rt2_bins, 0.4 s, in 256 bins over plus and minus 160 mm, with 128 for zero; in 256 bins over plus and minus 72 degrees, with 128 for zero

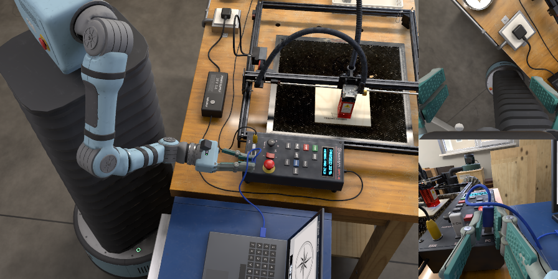R 249 -473 956, 71 -69 -12, -70 -70 -13, 16. L 552 213 1126, 0 0 -100, 0 -100 0, 120. Camera -251 -1058 2184, 31 48 -82, 80 -60 -5

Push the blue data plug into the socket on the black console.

0 129 132 125 117 128 127 236 128 128 128 128 128 128 0
